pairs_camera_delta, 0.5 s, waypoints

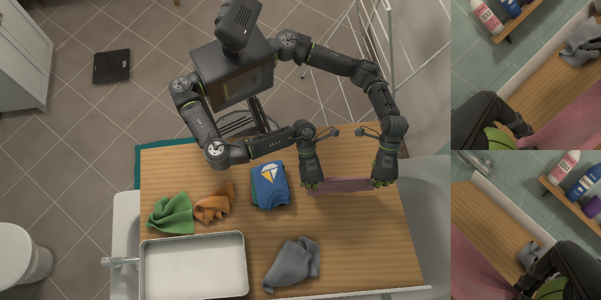R 320 118 1269, 14 51 85, 17 83 -53, 3, tips 16 34 125, 22 52 126, 5 53 126, -13 47 122, -28 49 109. L 526 109 1248, 8 51 86, 17 -85 49, 1, tips 15 -36 125, 21 -52 126, 8 -51 126, -12 -47 122, -28 -49 109. Base. Camera 2248, -11 -37 -92

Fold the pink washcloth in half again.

R: position x=+3 y=+32 z=-3 rotation rx=-4.5 ry=+0.4 rz=-1.4 grip=-3 thumb thumb_x=+4 thumb_y=+43 thumb_z=-22 index index_x=-4 index_y=-25 index_z=-12 middle middle_x=+0 middle_y=-13 middle_z=-7 ring ring_x=+0 ring_y=+0 ring_z=+0 little little_x=+0 little_y=+0 little_z=+0 | L: position x=+3 y=+22 z=+1 rotation rx=-5.1 ry=-0.8 rz=-0.7 grip=-1 thumb thumb_x=+5 thumb_y=-39 thumb_z=-21 index index_x=-2 index_y=+24 index_z=-12 middle middle_x=-3 middle_y=+12 middle_z=-6 ring ring_x=+0 ring_y=-1 ring_z=+0 little little_x=+0 little_y=+0 little_z=+0 | base forward=+0 left=+0 turn_left=+0.0
